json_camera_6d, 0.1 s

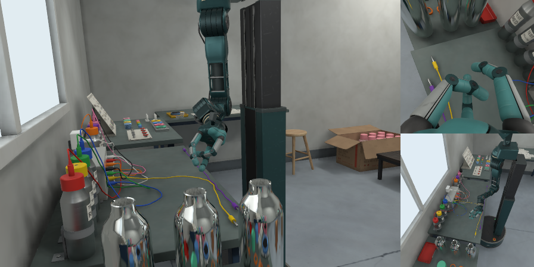R 6 94 989, -28 81 -52, -82 7 56, 27, tips 0 29 107, 16 9 153, -15 9 153. Base. Camera 447, -5 -98 -20
{"arm": {"position": [0.006, 0.094, 0.989], "rotation": [-0.492, -0.589, -0.642, -0.823, 0.074, 0.563], "gripper": 0.027, "thumb": [0.000, 0.029, 0.107], "index": [0.016, 0.009, 0.153], "middle": [-0.015, 0.009, 0.153]}, "base": [0.000, 0.000, 0.000]}

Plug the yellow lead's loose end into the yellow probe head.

{"arm": {"position": [0.033, 0.118, 0.984], "rotation": [-0.739, -0.371, -0.562, -0.660, 0.234, 0.714], "gripper": 0.027, "thumb": [0.000, 0.029, 0.107], "index": [0.015, 0.009, 0.153], "middle": [-0.015, 0.009, 0.153]}, "base": [0.000, 0.000, 0.000]}
